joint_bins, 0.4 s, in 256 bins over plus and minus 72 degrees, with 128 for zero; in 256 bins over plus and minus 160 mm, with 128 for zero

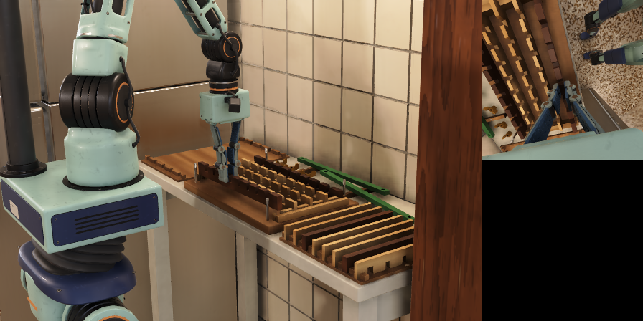R joints -43 19 -26 131 12 33 98, 365 112 66, 0 -3 -100, -100 0 0, 11. Torso joints 424. Base. Camera -465 -1295 590, 50 81 -29, 85 -53 -3

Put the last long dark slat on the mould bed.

130 130 130 128 131 126 126 0 128 128 128 128
